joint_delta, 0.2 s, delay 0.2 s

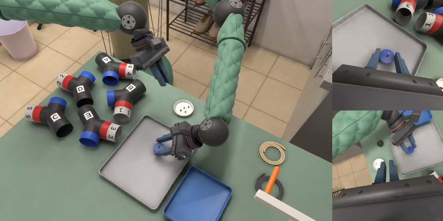R joints 101 39 -99 107 -107 57 -137, 849 -47 203, 49 31 -82, 53 -85 0, 10. L joints 76 8 -78 42 124 -80 93, 979 -105 31, -32 -70 -64, -91 41 0, 39. Torso joints 591. Camera 1371 -204 825, -54 17 -82, 30 95 0

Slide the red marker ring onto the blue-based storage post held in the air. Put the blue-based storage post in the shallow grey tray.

R500500500499501500499501 L500498484491512506488489
